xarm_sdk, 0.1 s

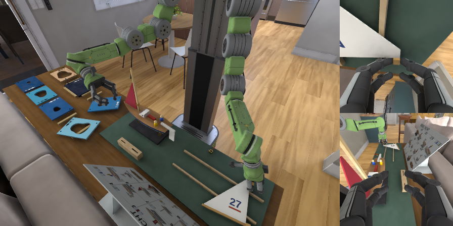R 590 -145 974, 3 87 -48, 100 -2 3, 36, tips 18 -26 147, 18 26 147, -18 26 146, -18 -26 147. L 439 563 761, -9 41 -91, -98 -22 0, 14, tips 19 15 145, 18 -15 145, -18 -15 145, -18 15 145. Base. Camera 878 447 1452, -56 -45 -70, -62 79 -1
right.set_servo_cartesian([590.0, -144.6, 973.7, 176.4, -61.0, 92.3])
right.set_gripper_position(241)
right.move_thumb(18.5, -26.0, 146.6)
right.move_index(18.4, 25.8, 147.0)
right.move_middle(-18.4, 26.2, 146.4)
right.move_ring(-18.4, -25.7, 146.5)
left.set_servo_cartesian([438.7, 563.0, 760.5, -179.9, 25.0, -77.3])
left.set_gripper_position(93)
left.move_thumb(18.7, 14.7, 145.0)
left.move_index(18.4, -15.1, 144.9)
left.move_middle(-18.4, -14.7, 144.8)
left.move_ring(-18.4, 14.7, 144.9)
base.move(0.0, 0.0, 0.0)

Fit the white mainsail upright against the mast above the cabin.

right.set_servo_cartesian([590.1, -144.6, 973.7, 176.4, -61.0, 92.2])
right.set_gripper_position(240)
right.move_thumb(18.5, -26.1, 146.6)
right.move_index(18.4, 25.9, 147.0)
right.move_middle(-18.4, 26.2, 146.3)
right.move_ring(-18.4, -24.9, 146.5)
left.set_servo_cartesian([438.9, 563.1, 760.8, -179.8, 25.0, -77.3])
left.set_gripper_position(136)
left.move_thumb(18.7, 16.9, 146.3)
left.move_index(18.4, -17.5, 146.5)
left.move_middle(-18.4, -17.1, 146.5)
left.move_ring(-18.4, 17.1, 146.5)
